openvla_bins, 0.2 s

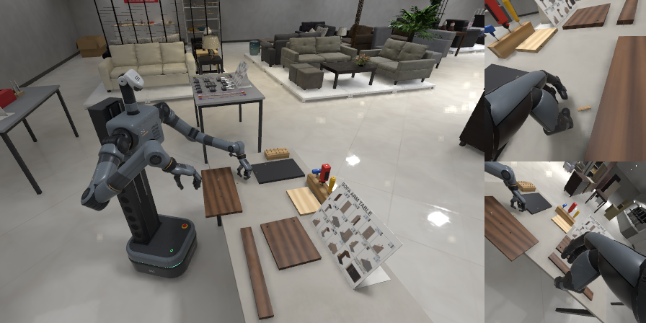R -241 103 1100, 2 83 56, 92 -23 31, 41, tips 17 18 123, 26 76 124, 6 75 124, -15 76 121. L 4 116 1723, -25 91 34, -84 -38 38, 8, tips 17 -29 108, 25 -63 109, 6 -44 75, -13 -40 67. Base. Camera 1799, -1 -83 -56

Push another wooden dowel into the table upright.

128 128 128 128 128 128 110 128 128 128 128 128 128 128 128 128 128 128 128 121 134 126 128 122 124 22 128 128 128 128 128 128 128 128 128 128 128 128 128 128 128
